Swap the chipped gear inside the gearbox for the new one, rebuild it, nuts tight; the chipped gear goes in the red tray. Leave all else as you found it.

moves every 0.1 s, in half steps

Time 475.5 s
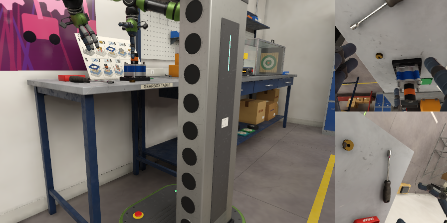C512 R455473514499577436499436423126t500400629i512600630m488602629e538432516 L413478499532593519449500586096t500557645i512444647m488444647e478431428

R608506537500350500500
R598508557500350500500
R583510573500356500500
R553518559500396500500
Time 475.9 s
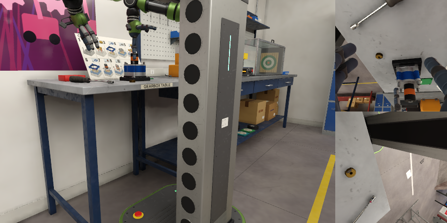C512 R472474522547577456556436448126t500400629i512600630m488602629e539432516 L413478499532593519449500586096t500557645i512444647m488444647e478431428

R525524533500448500500
R488522483501528498500
R457516448501592498500t500496497
R426514432498636496500t500495496
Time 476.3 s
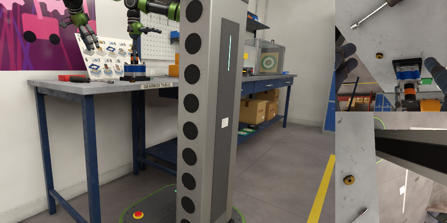C512 R473476523548578460560438450126t500401630i512600630m488602629e540432516 L414478499532593519449500586096t500557645i512444647m488444647e478431428

R403512442495654496500t500494495
R389510464492660497500t500494495
R382512489492662497500t500493494
R381510516491662498500
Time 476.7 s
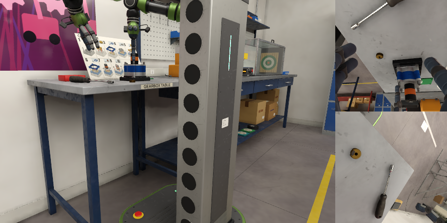C512 R456476514500579438501438421126t500400629i512600630m488602629e539432516 L414478499532593519449500586096t500557645i512444647m488444647e478431428

R388510542492662501500t500493493
R400512569493662502500t500493493
R418512588493662502500t500494494
R441510604493662505500
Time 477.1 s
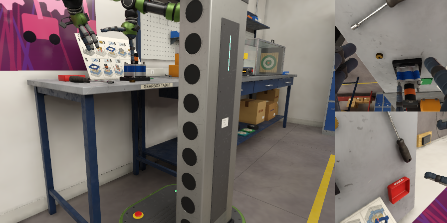C512 R437476523452579462439438450126t500397626i512600630m488602629e537432517 L413478499532593519449500586096t500557645i512444647m488444647e478431428

R465510615495662506500
R493510619497662508500
R520510617499662507500
R548510611499662507500t500497497
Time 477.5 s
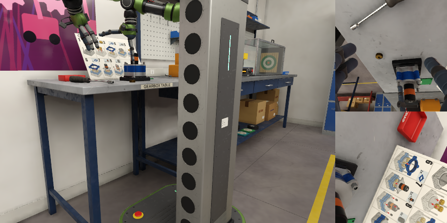C512 R432476543440579514423438516126t500395625i512600630m488602629e535432517 L413478499532593519449500586096t500557645i512444647m488444647e478431428

R570510598502662507500
R591510582502664507500t500498498
R608510560503664505500
R618508534506664505500
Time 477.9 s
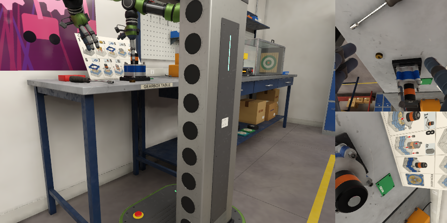C512 R445476559473579556464438570126t500395625i512600630m488602629e536432517 L413478499532593519449500586096t500557645i512444647m488444647e478431428

R622508510508664503500t500499498
R620508483509664502500t500499498
R615510458507664501500t500498498
R603510436508666499500
